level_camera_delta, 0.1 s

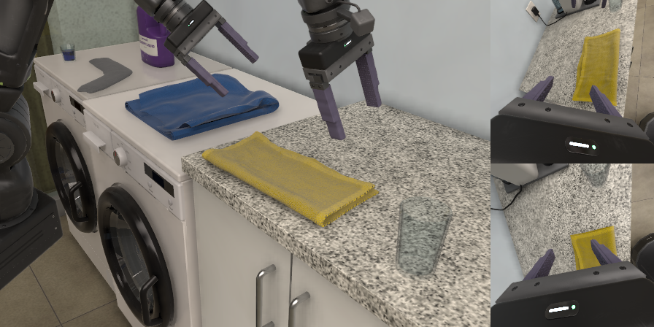R 176 296 743, 34 93 11, -71 33 -63, 85. L -19 289 954, 72 68 -13, -62 55 -56, 86. Camera 1361, 0 46 89, 100 1 0

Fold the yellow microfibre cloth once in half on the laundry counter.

done
